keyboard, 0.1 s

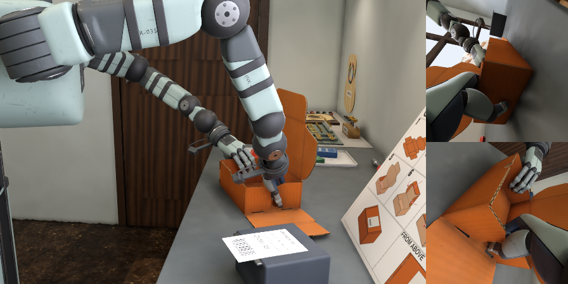R 157 373 897, 32 95 2, -3 -1 100, 0, tips 11 34 104, 16 43 105, 3 44 104, -10 43 101. L 91 360 1071, 53 84 -13, -29 32 90, 9, tips 14 -30 102, 19 -51 104, 4 -53 104, -10 -57 102. Base. Camera 390, 0 25 97, 100 -1 0

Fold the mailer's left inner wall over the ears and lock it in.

L> f1 x9
